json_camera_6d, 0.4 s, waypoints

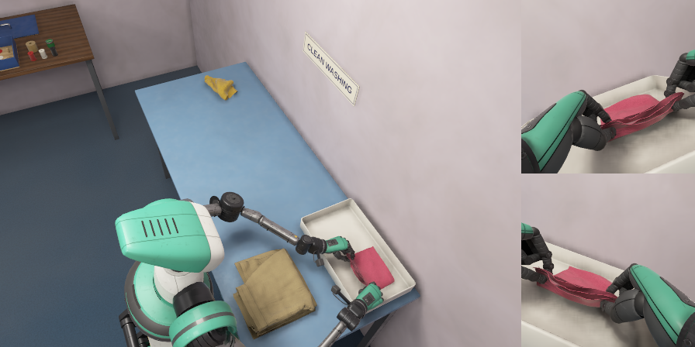R 423 445 1555, 23 6 97, 79 -59 -15, 0, tips 15 41 123, 17 55 125, 6 45 63, -10 43 56, -22 42 51. L 369 350 1632, 58 64 51, -79 60 14, 0, tips 15 -40 123, 16 -54 124, 7 -45 63, -10 -43 56, -22 -42 51. Base. Camera 2320, 2 -63 -77
{"right": {"position": [0.423, 0.445, 1.555], "rotation": [-0.566, -0.803, 0.184, 0.792, -0.592, -0.148], "gripper": 0.000, "thumb": [0.015, 0.041, 0.123], "index": [0.017, 0.055, 0.125], "middle": [0.006, 0.045, 0.063], "ring": [-0.010, 0.043, 0.056], "little": [-0.022, 0.042, 0.051]}, "left": {"position": [0.369, 0.350, 1.632], "rotation": [0.213, 0.482, -0.850, -0.788, 0.599, 0.142], "gripper": 0.000, "thumb": [0.015, -0.040, 0.123], "index": [0.016, -0.054, 0.124], "middle": [0.007, -0.045, 0.063], "ring": [-0.010, -0.043, 0.056], "little": [-0.022, -0.042, 0.051]}, "base": [0.000, 0.000, 0.000]}

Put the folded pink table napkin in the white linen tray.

{"right": {"position": [0.418, 0.449, 1.558], "rotation": [-0.564, -0.805, 0.186, 0.796, -0.589, -0.139], "gripper": 0.000, "thumb": [0.019, 0.072, 0.107], "index": [0.023, 0.023, 0.107], "middle": [0.006, 0.045, 0.063], "ring": [-0.011, 0.042, 0.056], "little": [-0.021, 0.041, 0.051]}, "left": {"position": [0.364, 0.355, 1.634], "rotation": [0.214, 0.483, -0.849, -0.791, 0.596, 0.140], "gripper": 0.000, "thumb": [0.019, -0.071, 0.107], "index": [0.023, -0.026, 0.108], "middle": [0.007, -0.045, 0.063], "ring": [-0.011, -0.043, 0.056], "little": [-0.022, -0.042, 0.051]}, "base": [0.000, 0.000, 0.000]}
